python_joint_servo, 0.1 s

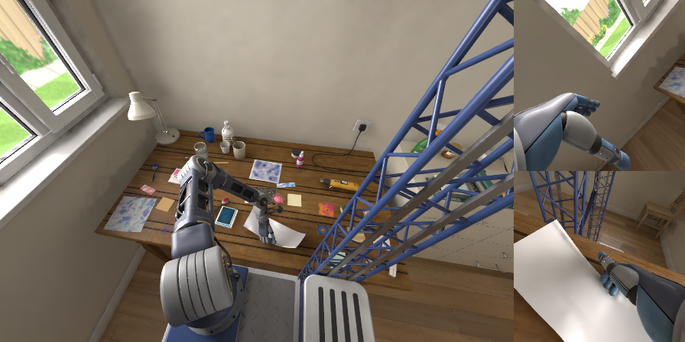R joints 62 98 -42 95 62 41 160, 61 -470 15, -49 -18 -85, 18 94 -30, 0, tips 54 80 67, 20 68 88, 4 70 93, -11 65 88. L joints -7 7 31 106 -38 43 59, 623 -99 595, 0 0 -100, -100 0 0, 81, tips 13 10 103, 18 -89 104, 3 -89 105, -11 -90 102. Torso joints 728. Camera 75 -76 964, 11 -63 -77, -99 -17 0
right.servo_j([1.079, 1.712, -0.734, 1.656, 1.075, 0.723, 2.792])
right.gripper.move(0.000)
right.move_thumb(0.054, 0.080, 0.067)
right.move_index(0.020, 0.068, 0.088)
right.move_middle(0.004, 0.070, 0.093)
right.move_ring(-0.011, 0.065, 0.088)
left.servo_j([-0.118, 0.125, 0.541, 1.854, -0.662, 0.744, 1.034])
left.gripper.move(0.081)
left.move_thumb(0.013, 0.010, 0.103)
left.move_index(0.018, -0.089, 0.104)
left.move_middle(0.003, -0.089, 0.105)
left.move_ring(-0.011, -0.090, 0.102)
torso.move(0.728)

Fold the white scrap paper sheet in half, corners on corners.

right.servo_j([1.075, 1.715, -0.730, 1.657, 1.082, 0.713, 2.794])
right.move_thumb(0.054, 0.081, 0.067)
right.move_middle(0.003, 0.072, 0.094)
right.move_ring(-0.013, 0.070, 0.090)
left.servo_j([-0.117, 0.125, 0.541, 1.852, -0.661, 0.746, 1.033])
